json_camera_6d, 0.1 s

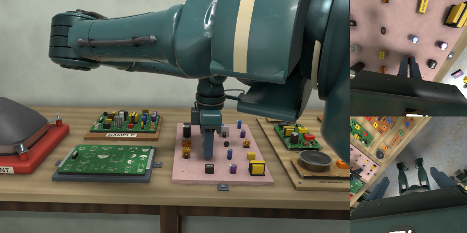R 474 -163 415, 0 93 36, 83 20 -52, 110. L 83 88 746, 0 93 36, -5 36 -93, 7. Base. Camera 372, 0 -93 -36
{"right": {"position": [0.474, -0.163, 0.415], "rotation": [0.555, -0.303, 0.775, 0.832, 0.200, -0.518], "gripper": 0.110}, "left": {"position": [0.083, 0.088, 0.746], "rotation": [0.999, 0.015, -0.046, -0.048, 0.360, -0.932], "gripper": 0.007}, "base": [0.000, 0.000, 0.000]}

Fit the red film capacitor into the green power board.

{"right": {"position": [0.474, -0.163, 0.415], "rotation": [0.555, -0.303, 0.775, 0.832, 0.200, -0.518], "gripper": 0.110}, "left": {"position": [0.072, 0.066, 0.734], "rotation": [0.999, 0.015, -0.046, -0.048, 0.362, -0.931], "gripper": 0.000}, "base": [0.000, 0.000, 0.000]}
